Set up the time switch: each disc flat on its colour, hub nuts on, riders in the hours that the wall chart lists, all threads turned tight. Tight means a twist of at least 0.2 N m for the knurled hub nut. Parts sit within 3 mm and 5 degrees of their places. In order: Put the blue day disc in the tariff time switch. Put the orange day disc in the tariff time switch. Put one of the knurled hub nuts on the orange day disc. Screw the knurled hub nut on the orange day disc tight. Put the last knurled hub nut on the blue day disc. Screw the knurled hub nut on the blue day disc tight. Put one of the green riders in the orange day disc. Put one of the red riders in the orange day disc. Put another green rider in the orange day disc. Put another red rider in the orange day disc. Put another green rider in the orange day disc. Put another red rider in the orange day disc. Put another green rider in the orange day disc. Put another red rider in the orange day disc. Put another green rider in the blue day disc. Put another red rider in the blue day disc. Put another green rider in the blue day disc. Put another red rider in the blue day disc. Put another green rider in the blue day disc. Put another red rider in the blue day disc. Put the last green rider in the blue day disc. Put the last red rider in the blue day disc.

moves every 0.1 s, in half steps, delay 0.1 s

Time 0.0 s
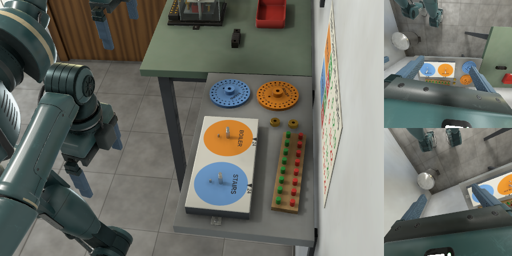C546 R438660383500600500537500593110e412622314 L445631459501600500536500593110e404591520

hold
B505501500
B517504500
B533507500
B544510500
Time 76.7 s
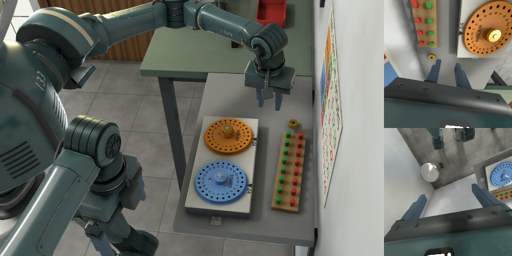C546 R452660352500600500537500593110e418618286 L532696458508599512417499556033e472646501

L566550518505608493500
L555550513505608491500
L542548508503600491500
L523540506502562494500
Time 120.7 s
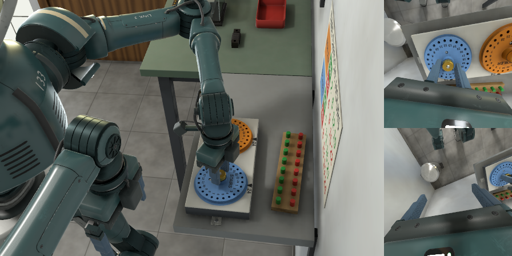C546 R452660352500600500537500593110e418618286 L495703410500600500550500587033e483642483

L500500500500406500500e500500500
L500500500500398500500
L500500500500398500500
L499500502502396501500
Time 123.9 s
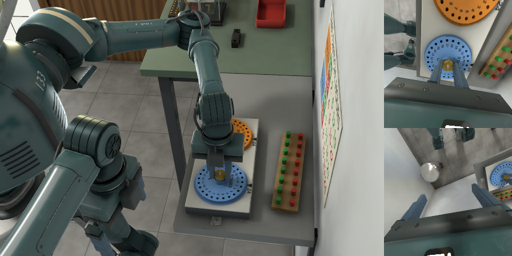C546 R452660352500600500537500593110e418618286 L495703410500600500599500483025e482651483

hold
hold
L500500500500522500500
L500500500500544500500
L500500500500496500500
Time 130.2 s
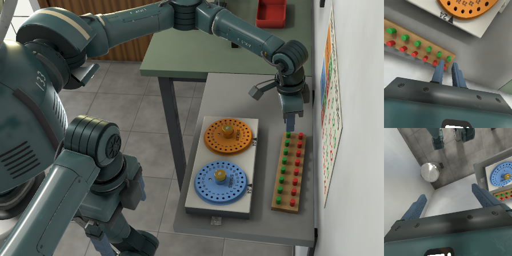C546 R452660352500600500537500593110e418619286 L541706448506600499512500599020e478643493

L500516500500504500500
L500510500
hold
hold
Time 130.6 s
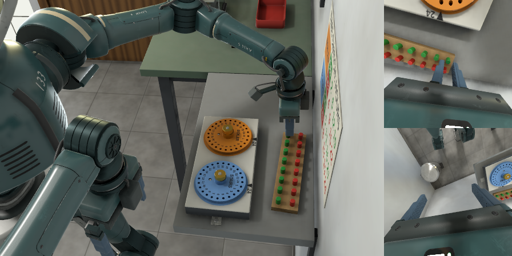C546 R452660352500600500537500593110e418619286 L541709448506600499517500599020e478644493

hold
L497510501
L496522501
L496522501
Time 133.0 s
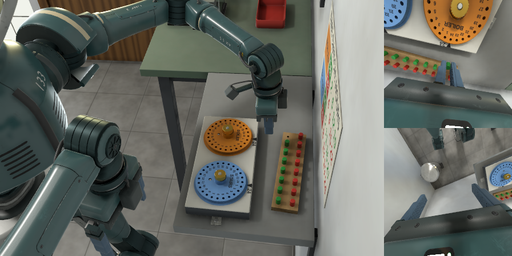C546 R452660352500600500537500593110e418619286 L522701442507600499517499599011e472641502

L443504482
L463510489
L483512494
L496510499
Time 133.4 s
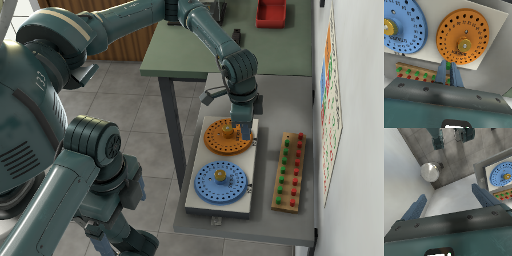C546 R452660352500600500537500593110e418619286 L512701439506600499517500599011e471641503

L500506500
hold
hold
L501500498
hold
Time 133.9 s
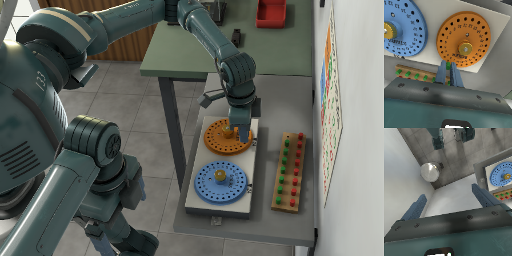C546 R452660352500600500537500593110e418619286 L511702438506600499517500599011e471641503

L500504500
L497506501
L497508501
L500510500
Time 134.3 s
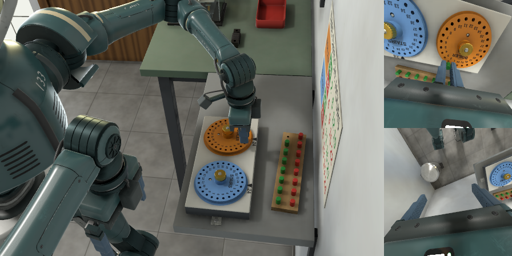C546 R452660352500600500537500593110e418619286 L511703438506600499517500599011e471642503

L500512500
L500512500
L500512500
L500508500
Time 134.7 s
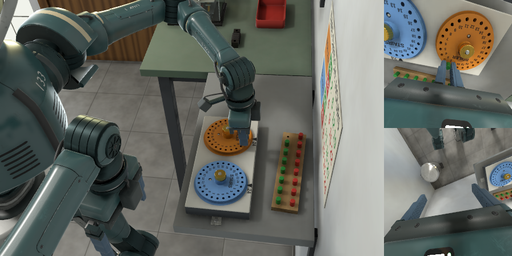C546 R452660352500600500537500593110e418619286 L511706438506600499517500599011e471642503

L500504500
hold
hold
L500500500500500500510
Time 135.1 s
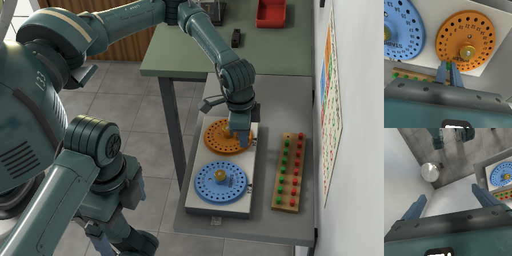C546 R452660352500600500537500593110e418619286 L511707438506600499517500599011e471643503

L500500500500500500506
hold
hold
hold
L500488500
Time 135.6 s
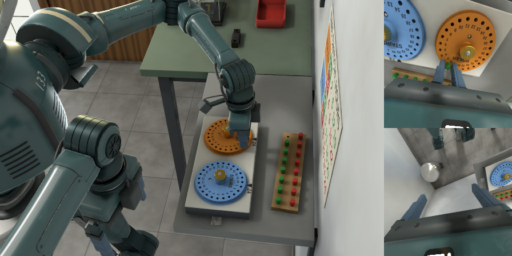C546 R452660352500600500537500593110e418619286 L511707438506600499517500599017e471643503

L502472501500500500503
L510452501499500497500
L520440503499500496500
L545452509499500496500
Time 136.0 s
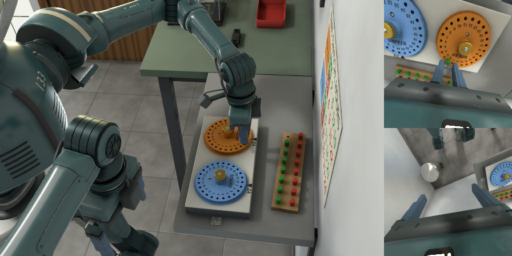C546 R452660352500600500537500593110e418619286 L512699438508600499517500599020e471640504

L573470515499500496500
L585494517500500494500
L587514517498500493500e519496477
L585530519498500493500e520504473
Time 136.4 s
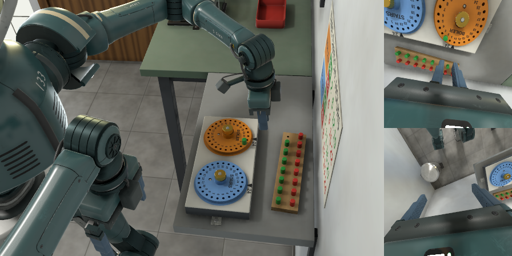C546 R452660352500600500537500593110e418619286 L526694441511599498517500599020e473640501

L581538517500500494500
L569544515500500494500
L555544513500500494500
L537538509498500493500
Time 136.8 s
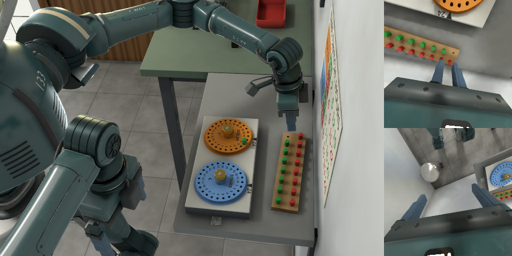C546 R452660352500600500537500593110e418618286 L544702446515599498517500599020e478642493

L520532503498500493500
L508522501
L502512501
L500506500501500498500
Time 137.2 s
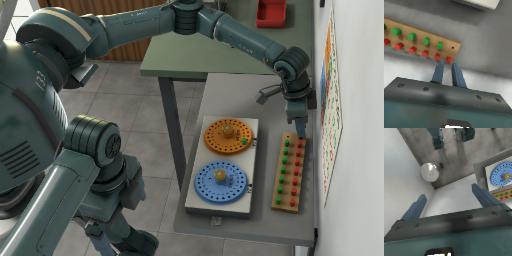C546 R452660352500600500537500593110e418618286 L548708446518598497517500599020e478644492

L500502500
hold
hold
L500510500
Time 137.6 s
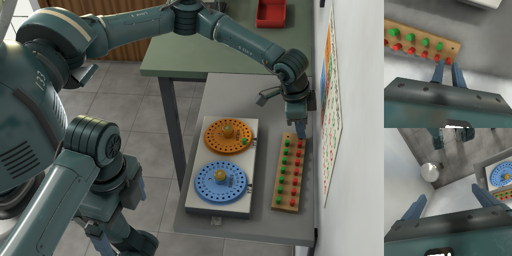C546 R452660352500600500537500593110e418618286 L548709446519598497517499599020e478645492

L500520500
L500522500
L500516500
L498510499
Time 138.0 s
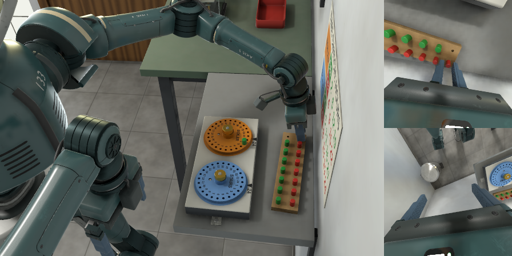C546 R452660352500600500537500593110e418618286 L548713447519598497517499599020e478646492

hold
L500502500
L500500500500500500487
L500500500
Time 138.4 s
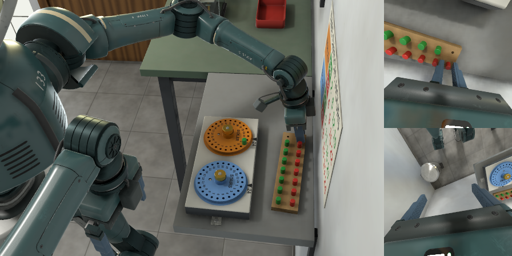C546 R452660352500600500537500593110e418618286 L548714447519598497517499599019e478646492

hold
hold
hold
hold
L500484500
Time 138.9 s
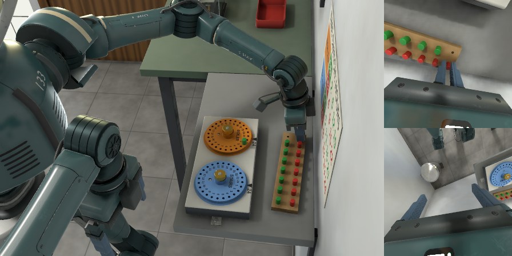C546 R452660352500600500537500593110e418618286 L548714447519598497517499599011e478646492

L498470499
L480458495
L461454491
L440458484
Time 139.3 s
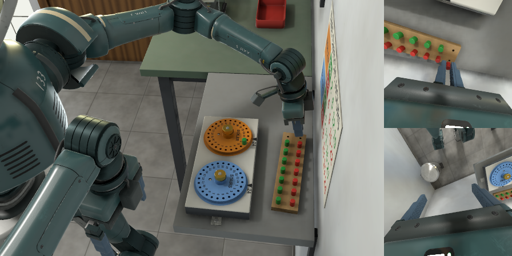C546 R452660352500600500537500593110e418618286 L545706446519598497517499599011e478644493

L422468480
L415476477
L413482476
L413488476
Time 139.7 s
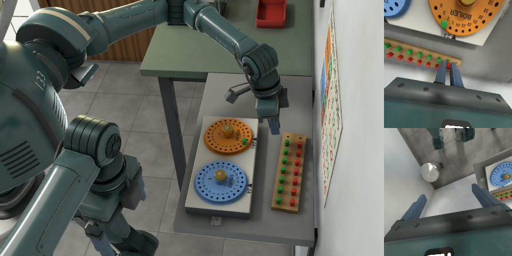C546 R452660352500600500537500593110e418618286 L526699440520598497517499599011e472641502

L413494476
L423500478
L434508482
L455516489
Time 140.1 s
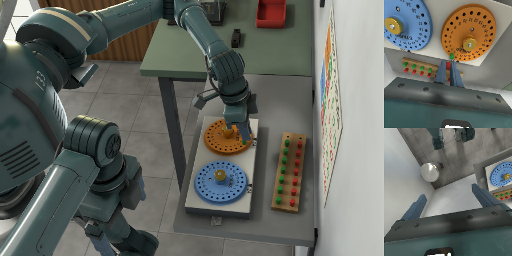C546 R452660352500600500537500593110e418618286 L511698436520598497517499599011e469641505

L475520493
L491518497
L497512497
hold
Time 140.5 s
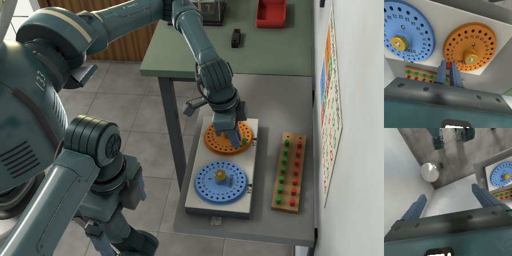C546 R452660352500600500537500593110e418618286 L506702434519598497517499599011e469642505

L500502500
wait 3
L499502502
L499504502
L499508502
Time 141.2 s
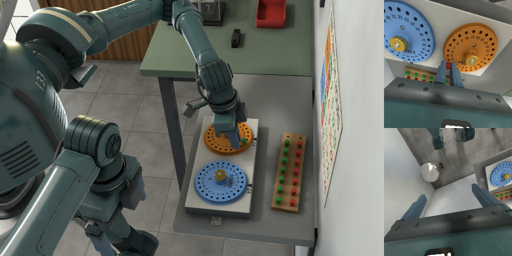C546 R452660352500600500537500593110e418618286 L506703434519598497517499599011e469642506

L500510500
L500512500
L500512500
L500512500
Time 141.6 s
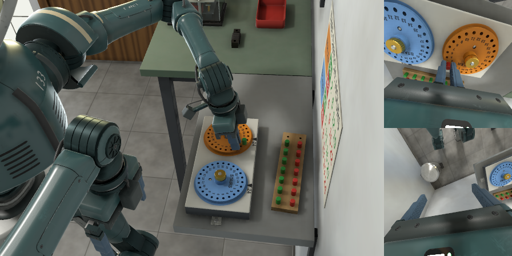C546 R452660352500600500537500593110e418618286 L506705435519598497517499599011e469643505

L500510500
hold
L500502500
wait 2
L500502500500500500510
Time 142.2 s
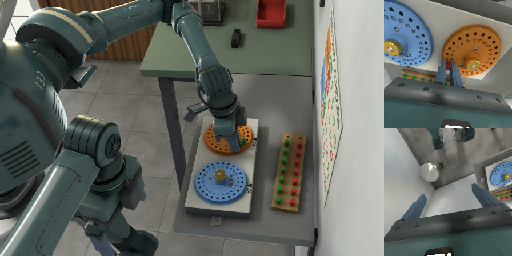C546 R452660352500600500537500593110e418618286 L506707435519598497517499599011e469643505

L500502500500500500506
hold
hold
L500492500
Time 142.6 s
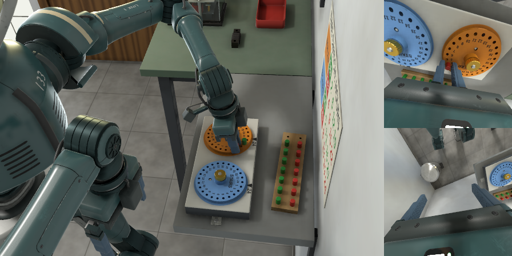C546 R452660352500600500537500593110e418618286 L506707435519598497517499599017e469643505

L500476500
L506458500499500502503e501482503
L518442502501500504500e508474496
L542446508502500507500
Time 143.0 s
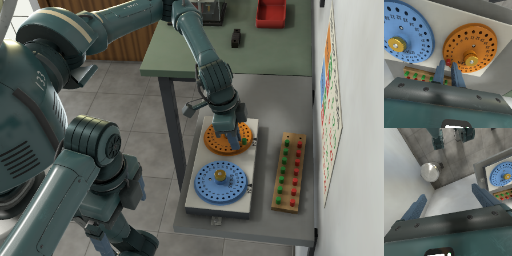C546 R452660352500600500537500593110e418618286 L506702434519598497517500599019e469642506

L572472512502500507500
L592504517500500506500
L593528517502500507500
L585540517502500505500
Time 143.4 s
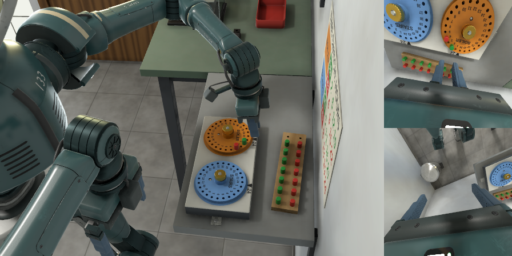C546 R452660352500600500537500593110e418618286 L523696438513599498517500599020e474640499

L571546514502500505500
L553544512501500504500
L533536507501500504500
L518528504501500504500
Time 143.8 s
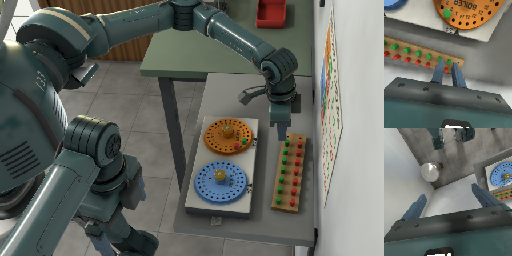C546 R452660352500600500537500593110e418618286 L536704440508600499517500599020e478643493

L508518501
L502510501
hold
hold
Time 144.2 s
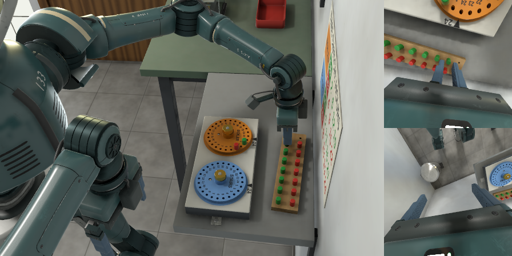C546 R452660352500600500537500593110e418618286 L538709441506600499517500599020e479644491

hold
L500512500
L499522502
L500522500
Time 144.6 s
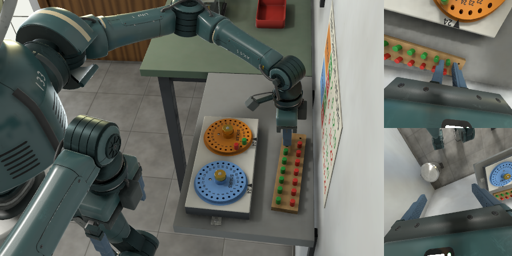C546 R452660352500600500537500593110e418619286 L538710441506600499517500599020e479645491

L500514500
L500510500
L500506500
hold
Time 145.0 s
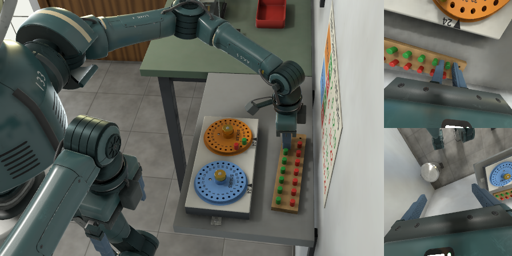C546 R452660352500600500537500593110e418619286 L538713441506600499517500599020e479646490

hold
L500500500500500500487
hold
hold
hold
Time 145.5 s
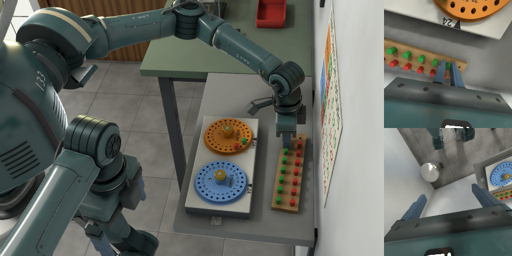C546 R452660352500600500537500593110e418619286 L538714441506600499517500599011e479646490

hold
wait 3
L500482500
L494464498
L472456495
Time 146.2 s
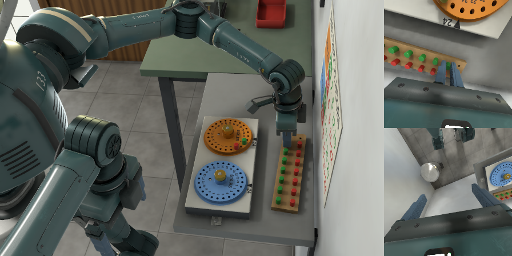C546 R452660352500600500537500593110e418619286 L538711441506600499517500599011e479646490

L446454490
L422456486
L408462485
L400470482
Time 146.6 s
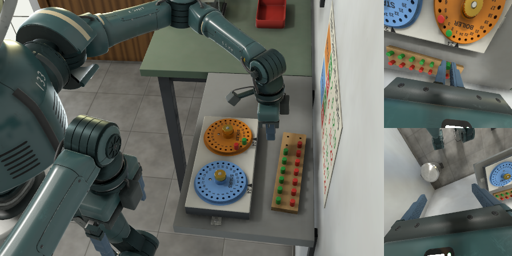C546 R452660352500600500537500593110e418619286 L525701438507600499517500599011e476642497

L398480482
L408492483
L424506487
L448518491
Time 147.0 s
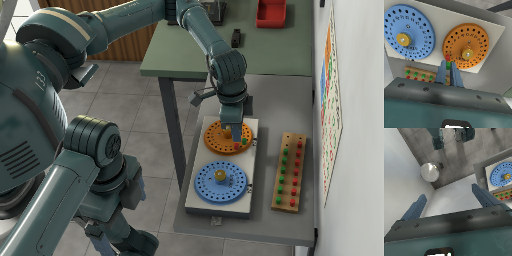C546 R452660352500600500537500593110e418619286 L503698434507600499517500599011e470641504

L472526495
L488522498
L496512499
L500506500
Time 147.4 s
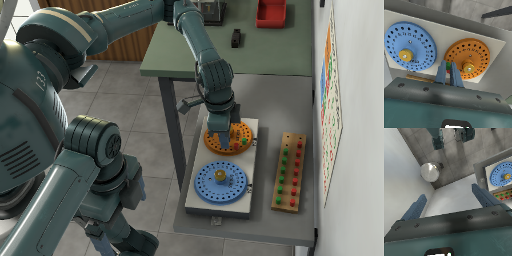C546 R452660352500600500537500593110e418619286 L499702434506600499517500599011e470642504

hold
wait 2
L500502500
L500504500
L499508502
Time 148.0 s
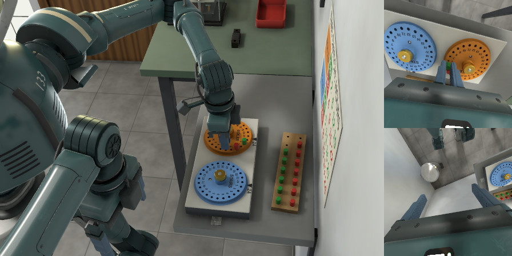C546 R452660352500600500537500593110e418619286 L499703434506600499517500599011e470642504

L499510502e501498498
L500510500e503494497
L501510498e504496495
L500510500e501502496
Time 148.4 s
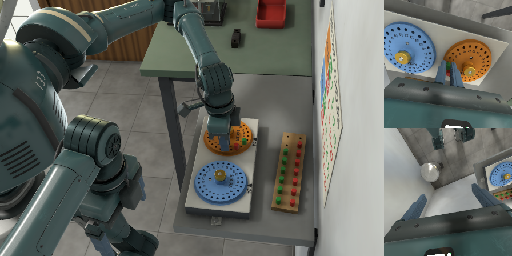C546 R452660352500600500537500593110e418619286 L499705434506600499517500599011e470642504

L500510500e501504496
L500508500e501504496
Le501502498
hold
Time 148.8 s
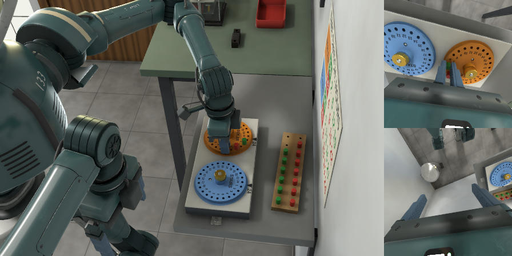C546 R452660352500600500537500593110e418619286 L499707434506600499517500599011e470642504

hold
L500500500
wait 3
L500500500500500500510
L500500500500500500506
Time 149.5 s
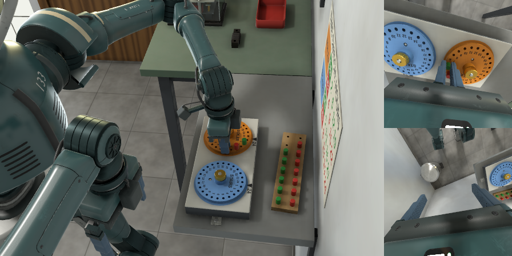C546 R452660352500600500537500593110e418619286 L499707434506600499517500599013e470642504

hold
L500490500
L500474500500500500503
L508452501501500498500
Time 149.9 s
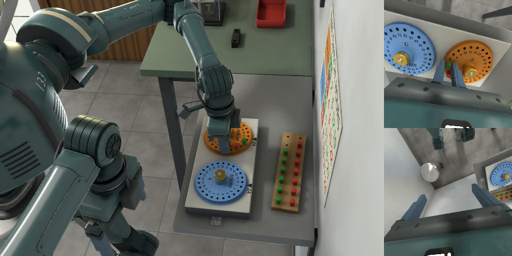C546 R452660352500600500537500593110e418619286 L499705434506600499517500599017e470642504

L520432503501500496500
L549436504499500496500
L582458507499500496500
L602486510499500496500
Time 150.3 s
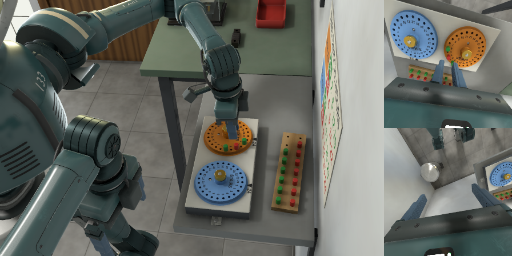C546 R452660352500600500537500593110e418619286 L510691435509600499517500599020e472638503

L608510512498500493500
L606530511498500493500
L604542511500500494500
L592548510500500494500
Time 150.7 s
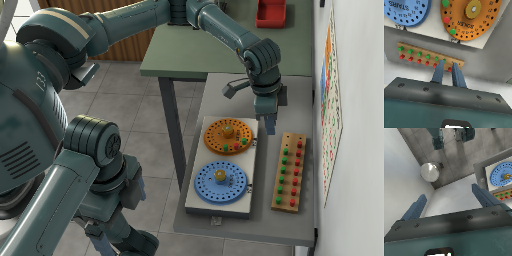C546 R452660352500600500537500593110e418619286 L533696438513599498517500599020e477641495

L577552510501500492500
L557548507499500491500
L535540504498500493500
L516530501
